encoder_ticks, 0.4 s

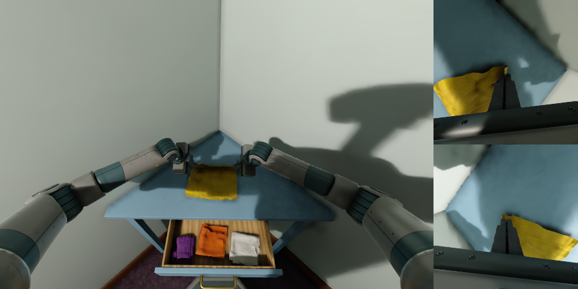R joints 41 29 -65 95 -144 65 -31, 644 -96 848, 39 24 -89, -92 5 -39, 2. L joints 42 31 -65 93 -138 62 -41, 654 109 846, 36 -27 -89, 92 -5 39, 2. Torso joints 873. Base. Head 0 49. Camera 135 0 1596, 66 0 -75, 0 -100 0
2509,2383,1309,3134,409,2791,1694,2,2524,2399,1308,3102,474,2755,1585,2,873,0,0,2048,2048,2601

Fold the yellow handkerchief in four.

2486,2405,1308,3211,391,2823,1734,0,2505,2428,1310,3168,474,2771,1609,5,873,0,0,2048,2048,2601
